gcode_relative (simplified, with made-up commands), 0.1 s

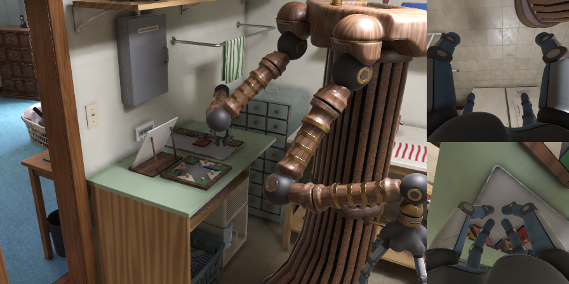R 301 -581 67, 0 1 -100, 58 -81 0, 30, tips 0 -25 179, 25 0 179, 0 25 179, -25 0 179. L 80 622 136, 0 0 -100, 0 -100 0, 195, tips 0 110 179, 110 0 179, 0 -110 179, -110 0 179. Base. Camera 823 1430 959, -21 -89 -39, -97 23 1

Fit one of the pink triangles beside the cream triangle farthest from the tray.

T1 G91 G1 X-12.3 Y-23.5 Z-0.9 A0.0 B-0.2 C-4.8 S30.2
T2 G91 G1 X-0.1 Y-0.4 Z0.2
